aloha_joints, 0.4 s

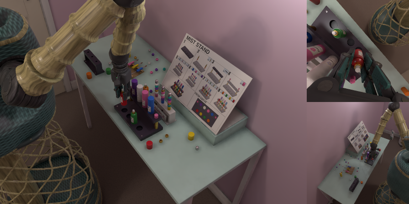R joints 141 23 22 140 -79 -32 51, 472 -165 922, -1 -1 -100, -51 86 -1, 27. Torso joints 656. Base. Camera 25 -1104 1901, 39 59 -71, 83 -55 0
[2.462, 0.398, 0.382, 2.446, -1.370, -0.566, 0.881, 0.24, 0.656, 0.000, 0.000, 0.000]

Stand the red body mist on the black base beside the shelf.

[2.374, 0.353, 0.368, 2.434, -1.538, -0.509, 0.871, 0.00, 0.656, 0.000, 0.000, 0.000]
